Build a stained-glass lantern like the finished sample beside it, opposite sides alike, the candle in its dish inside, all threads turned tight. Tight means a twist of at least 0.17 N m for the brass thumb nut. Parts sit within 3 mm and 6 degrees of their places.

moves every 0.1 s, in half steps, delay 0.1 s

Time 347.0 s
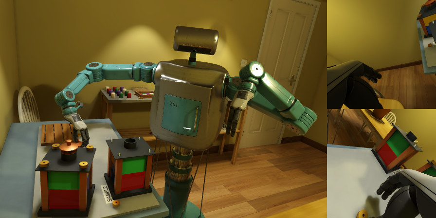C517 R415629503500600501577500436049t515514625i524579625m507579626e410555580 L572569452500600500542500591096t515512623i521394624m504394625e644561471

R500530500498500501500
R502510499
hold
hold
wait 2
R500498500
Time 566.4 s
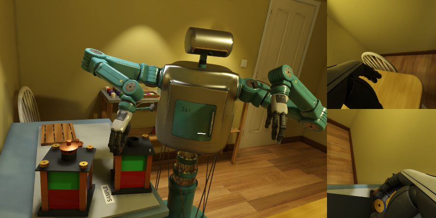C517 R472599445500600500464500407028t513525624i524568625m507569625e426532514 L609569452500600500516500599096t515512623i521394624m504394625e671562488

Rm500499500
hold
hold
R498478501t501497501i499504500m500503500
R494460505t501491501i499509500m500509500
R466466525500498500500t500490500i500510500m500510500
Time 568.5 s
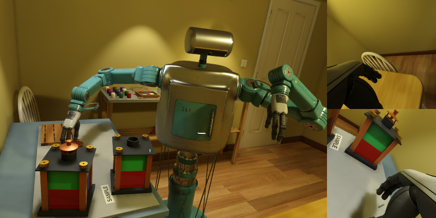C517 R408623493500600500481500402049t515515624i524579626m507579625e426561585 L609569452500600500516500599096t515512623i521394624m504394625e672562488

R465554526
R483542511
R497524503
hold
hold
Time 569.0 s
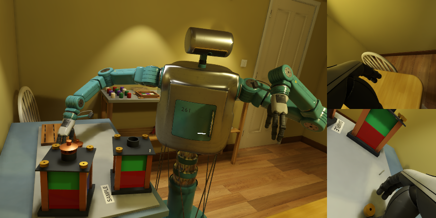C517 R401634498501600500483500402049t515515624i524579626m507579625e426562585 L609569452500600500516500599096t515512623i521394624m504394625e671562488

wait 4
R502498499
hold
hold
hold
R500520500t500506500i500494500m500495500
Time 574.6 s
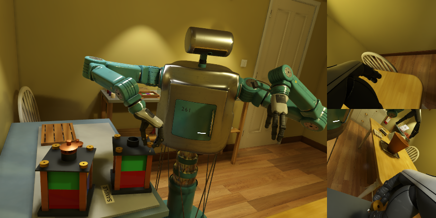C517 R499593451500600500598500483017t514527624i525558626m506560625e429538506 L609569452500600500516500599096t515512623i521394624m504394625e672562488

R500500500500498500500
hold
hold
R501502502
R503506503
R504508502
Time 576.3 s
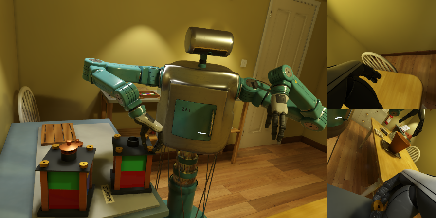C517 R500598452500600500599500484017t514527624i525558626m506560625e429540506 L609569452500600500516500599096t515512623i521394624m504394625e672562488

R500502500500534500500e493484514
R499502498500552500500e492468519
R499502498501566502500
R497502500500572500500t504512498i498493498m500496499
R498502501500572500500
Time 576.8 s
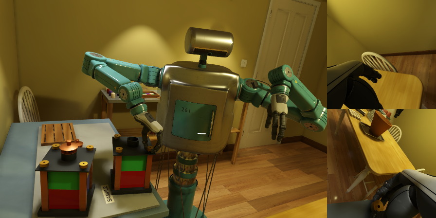C517 R500598452499600500583501445017t514527624i525558626m506560625e427535510 L609569452500600500516500599096t515512623i521394624m504394625e671562488

R500502500500572500500e500500500 Le500502500
R500502500500574500500
R499502498500586500500t503509497
R499502498500596500500t503507498i498493498m500496499
R499502498500602500500t503506498i498494498e549490436
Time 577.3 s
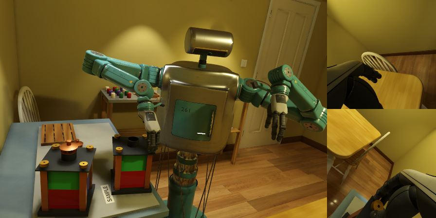C517 R500598451500600501526501403017t514528624i524559626m507561626e429533509 L609569452500600500516500599096t515512623i521394624m504394625e671562488

R497502500500608500500t503509498i498493498m499496498
R498502501500610503500t503511498i499492498e580488418
R498502501501610502500t503512497i499492497m500496498
R498502501501610502500e586496434
R500502503501610502500e592466448
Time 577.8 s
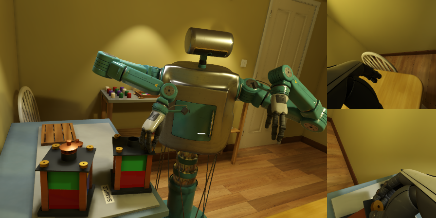C517 R499598451501600500434501425017t515527624i525558626m506560625e445531491 L609569452500600500516500599096t515512623i521394624m504394625e671562488

R500502503503610503500e593450462 Le504496505
R500500503501608502500e582456474
R501500502501574502500e553476485
R501500502500532500500
hold
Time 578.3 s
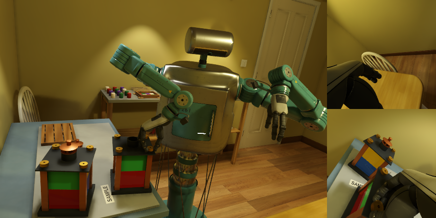C517 R499598451500600500400500498017t515527624i525558626m507560625e465522482 L609569452500600500516500599096t515512623i521394624m504394625e672562488

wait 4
R503502500
hold
hold
R503504500500484500500t501507499i499495499m500497499
R506506501500464500500t500501500i500499500m500499500
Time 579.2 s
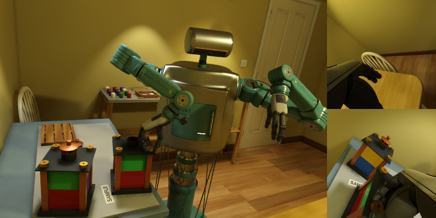C517 R499598451500600500400500498017t515528624i525558626m507560625e466522482 L609569452500600500516500599096t515512623i521394624m504394625e672562488

R504506499502432499500t500499500i500501500m500501500
R503506500502406499500t500498500m500501500e458482527
R503502500500392500500t500497500i499501500m500502500
R503500500500390500500t500497500i500502500m500502500
R501500502500390500500i500502499m500502499e418500557
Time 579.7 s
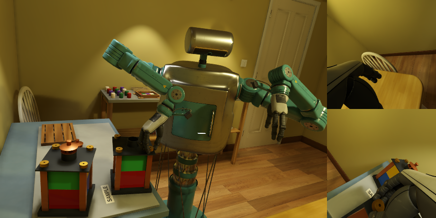C517 R499599451500600500428500431022t515525624i525562626m507564626e457519487 L609569452500600500516500599096t515512623i521394624m504394625e672562488

R500502500500390500500t500500499i500502499m500502499e415502567
R500500503502392499500t500502500
R500500503502396499500e419534572
R499500498499406498500
R499500498499414498500m500499500
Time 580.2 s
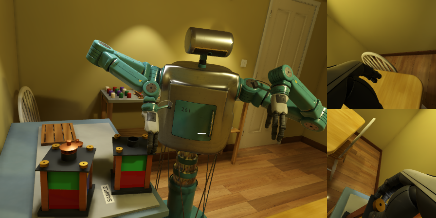C517 R500599452499600501518501402024t515526624i525564625m507566625e436522504 L609569452500600500516500599096t515512623i521394624m504394625e672562488

R500500500500420500500
R500500500500430500500
R499500498500436500500e493514504
R500500497500438500500e485548497
R499502498500432500500i500504500m500502500e485572491 Le499502498
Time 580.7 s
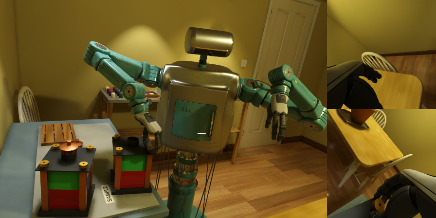C517 R499599452499600500575501434024t515526624i525564625m507565625e430524511 L609569452500600500516500599096t515512623i521394624m504394625e672562488

R500502500500424500500i499503500e492580484
R501500502500416500500t500501500e507578468
R501500502500404500500
R501500502500394500500
R502500499500390500500
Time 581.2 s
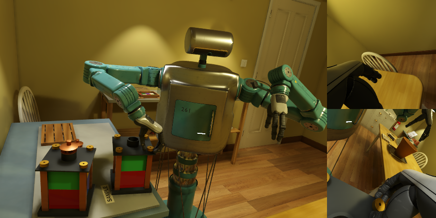C517 R499599452499600500600501505025t515527624i524567625m507567625e430543504 L609569452500600500516500599096t515512623i521394624m504394625e671562488

R502500499500390500500e570508427
R500500500500390500500
R500500500498390501500e580490437
R500502500498390501500
R499500498497390503500e574478457
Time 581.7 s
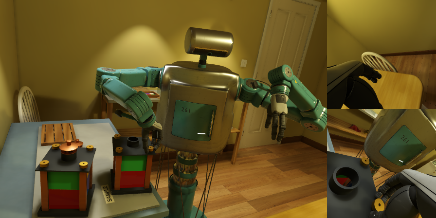C517 R500599452502600500549499587025t515527624i524567625m507567625e448546486 L609569452500600500516500599096t515512623i521394624m504394625e671562488

R500500500498390504500e572460464
R499500498498390504500e562452475
R499500498497390503500e551450484
R499500498498398501500e536456494
R500500500500436500500
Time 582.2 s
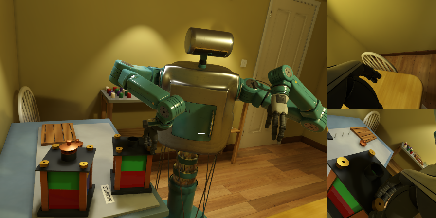C517 R500599452501600500452500588025t515527624i524567625m507567625e465536478 L609569452500600500516500599096t515512623i521394624m504394625e671562488

R500500500500476500500
R499500498
hold
hold
hold
R500500500500516500500t500505500i500495500m500496500
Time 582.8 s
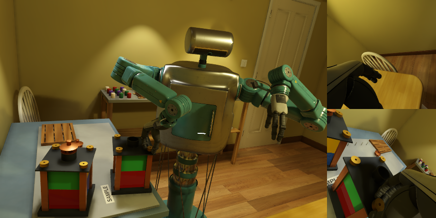C517 R499599452501600500436500577025t515527624i524567625m507567625e467533478 L609569452500600500516500599096t515512623i521394624m504394625e671562488

R500500500500536500500
R500500500500568500500t500505500i500495500m500496500e487508503
R500502500500596500500t500501500i500499500m499500500
R498500501500608500500t501505498i499497499m499499499e459512513
R498500501500610500500t501509497i499496498m499497498
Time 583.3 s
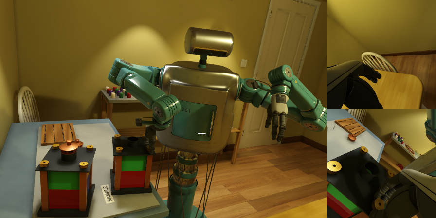C517 R499599452500600500488500599020t515529625i524563626m506564625e464536479 L609569452500600500516500599096t515512623i521394624m504394625e671562488

R500500500500610500500t502508498m500497499e436504532
R500500500502612499500i499496499e428496544
R500498500500612500500
R500498500500610500500e423488564
R500500500499610498500t501508498i499495499
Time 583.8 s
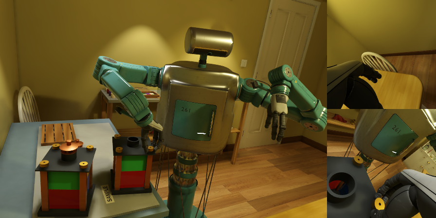C517 R499599451499600499579501561018t515530624i524563625m506563625e447536489 L609569452500600500516500599096t515512623i521394624m504394625e672562488

R500500500499610498500m500497499e436476571
R500500500499610498500t502510498
R502500499502604499500e472448557
R502500499500582497500m500496499
R502500499499556498500t503510497i499495498
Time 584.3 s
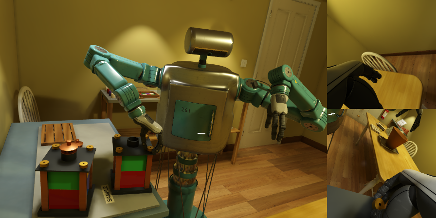C517 R499599452499600500595501469018t514530624i524563626m506563625e432528506 L609569452500600500516500599096t515512623i521394624m504394625e671562488

R502500499500542500500
R502500499500540500500
R502500499500540500500e536436499
R500500500500540500500e526458500
R501500502502540499500e510482502
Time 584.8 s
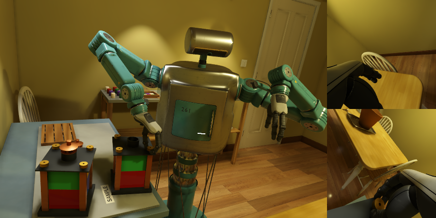C517 R499599452499600500576501435018t515530624i524563625m506563625e437513509 L609569452500600500516500599096t515512623i521394624m504394625e671562488

R501500502502542499500e494506502
R502500499500542500500e480530501
R502500499500542500500e476542499
R502500499500546500500e479546494
R502500499500570500500e491554476
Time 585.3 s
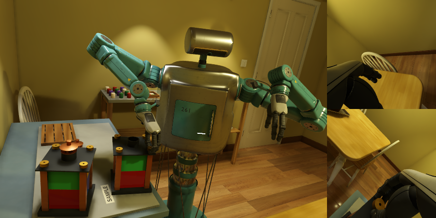C517 R499599452500600500547501412018t515530624i524563625m506563625e435516509 L609569452500600500516500599096t515512623i521394624m504394625e671562488

R500500500500596500500
R499498498500610500500
R500498497498612501500
R500500497498614501500
R500498497500614503500e588498430
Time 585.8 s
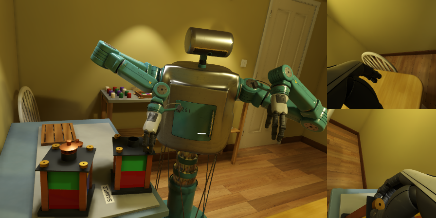C517 R499599452500600500460500408018t515530624i524563625m506563625e442522497 L609569452500600500516500599096t515512623i521394624m504394625e671562488

R499498498501614502500e591492443
R500498500501614502500
R500498500501614502500e563512463
R500500500501608502500e562504472
R500498500501572502500e541492487
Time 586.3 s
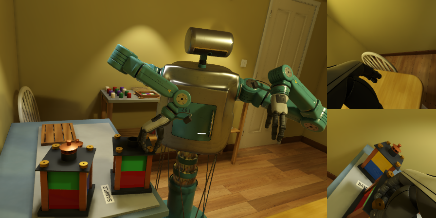C517 R499599451501600500401501487018t515530624i524562625m506563625e463523483 L609569452500600500516500599096t515512623i521394624m504394625e671562488

hold
hold
hold
R498498501500486500500t503508498i499496499
R497496500500466500500t501503500i500499500m500499500
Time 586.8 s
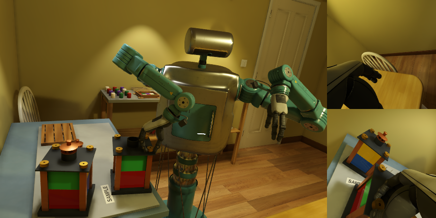C517 R499599451500600500400500507018t515530624i524563625m506563625e468522481 L609569452500600500516500599096t515512623i521394624m504394625e671562488

R497496500500434500500t499500500i500501500m500501500
R499498498500404500500t499499500i500501500m500502500e458478527
R500500500500392500500t499499499i500502500m500503500
R500500503500390500500i500502500e432482546
R498500501502388499500
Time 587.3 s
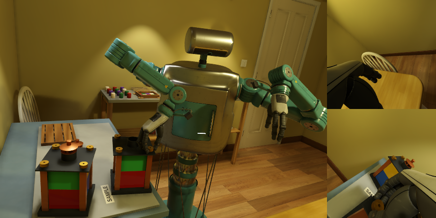C517 R499599451500600500422500437022t516527624i524564625m506565625e459518487 L609569452500600500516500599096t515512623i521394624m504394625e671562488

R500500500500388500500t499500500
R501500502500390500500
R500500503500392500500e415534573
R497500500502400499500
R497502500502408499500i500501500m500501500
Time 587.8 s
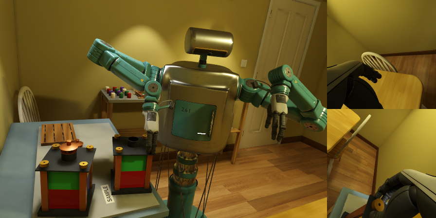C517 R499599452499600500513500401024t515527624i524565625m506566625e437521503 L609569452500600500516500599096t515512623i521394624m504394625e671562488

R500500500500418497500
R499500498499428498500
R499498496500436500500e491514505
R500500497500438500500e483542501
R500502500500434500500e479572494
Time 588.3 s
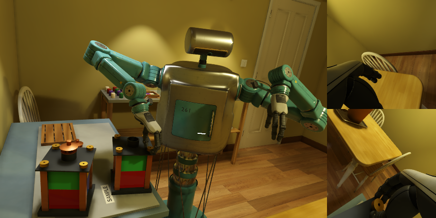C517 R499598451499600500573501431025t515527624i524566625m506567625e430524511 L609569452500600500516500599096t515512623i521394624m504394625e671562488

R500502500500426500500e489578486
R500500500500420500500e501572476
R501500502500408500500
R500500500500396500500
R502498499499390498500
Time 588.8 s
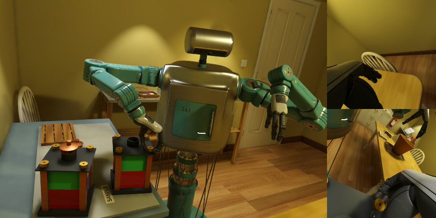C517 R499599452499600500600501499025t515527624i524566625m506567625e430541505 L609569452500600500516500599096t515512623i521394624m504394625e672562488

R501500502499388498500e567512427
R500502500498388501500
R500500500500388503500e582494433
R500500500500388503500e581484444
R500500500498388501500
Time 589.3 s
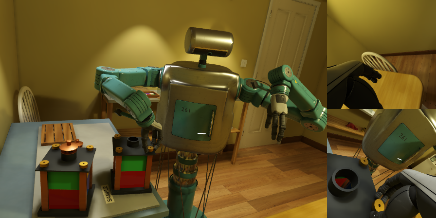C517 R499599452501600500553499585025t515527624i524566625m506567625e447545487 L609569452500600500516500599096t515512623i521394624m504394625e671562488

R500500500497388503500e572462464
R499500498497388503500e565452472
R499498498498388504500e554450484
R499500498500394503500e538460492
R499500498498430501500
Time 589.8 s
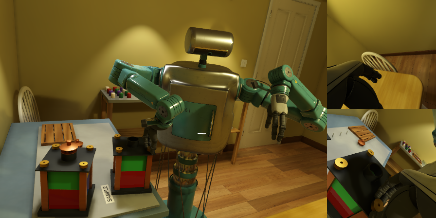C517 R499598452501600500454500589025t515527624i524566625m506567625e465536479 L609569452500600500516500599096t515512623i521394624m504394625e671562488

R500500500500472500500
hold
hold
R500500500500516500500t500502500i500499500m500498500e498498501
R500500500500538500500t500505500i500496500m500495500
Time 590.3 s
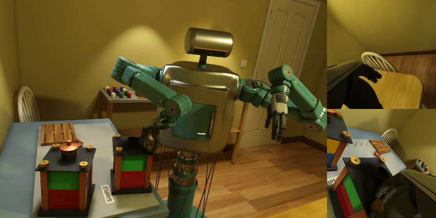C517 R499598452500600500437500578025t515527624i524566625m506567625e467533478 L609569452500600500516500599096t515512623i521394624m504394625e671562488

R499500498500568500500t500502500
R497500500500594500500t500499500i500496500m500495500e474508509
R498500501500608500500t501503500i499500500m500499500
R500500500500612500500t502508498i499499499m500498498
R500502500500612500500t502512497i499497498m500496497e434502533
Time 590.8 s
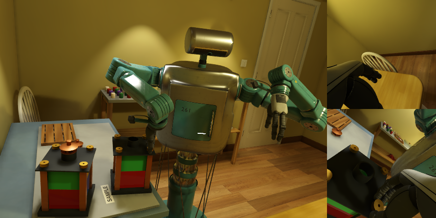C517 R499598452500600500508500600020t514528625i524563625m506563626e462535480 L609569452500600500516500599096t515512623i521394624m504394625e671562488

R499500498500610500500m500496498
R498500501500610500500i499495499e422494554
R498500501499612498500t501509498m500495499
R498500501499612498500e425478572
R498500501499610498500
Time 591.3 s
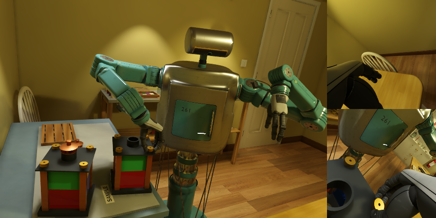C517 R499599451500600500590501544018t514530624i523563625m507563625e443535492 L609569452500600500516500599096t515512623i521394624m504394625e671562488

R500500500500606500500
R500500500500602500500e465470558
R500500500497584500500
R500500500499564498500
R500500500500554500500
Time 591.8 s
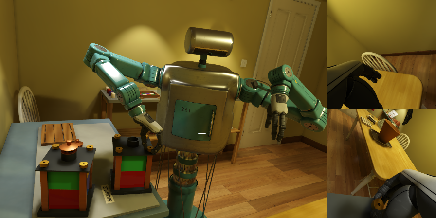C517 R499599451499600499591500458018t515530624i523563625m507563625e431526508 L609569452500600500516500599096t515512623i521394624m504394625e671562488

R500500500500552500500e539416504
R500500500500550500500e541426500
R500500503502546499500e523460502
R500500503502544499500e497502503
R500500500500542500500e480532501
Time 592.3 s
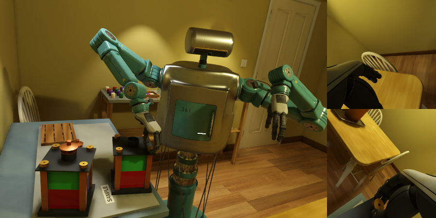C517 R499599452500600500564500423018t514530624i523563625m507563626e438511509 L609569452500600500516500599096t515512623i521394624m504394625e671562488

R500500500500542500500e476542499
R500500500500552500500e481550490
R500500500500578500500e494554471
R499500498500602500500
R499500498500610500500
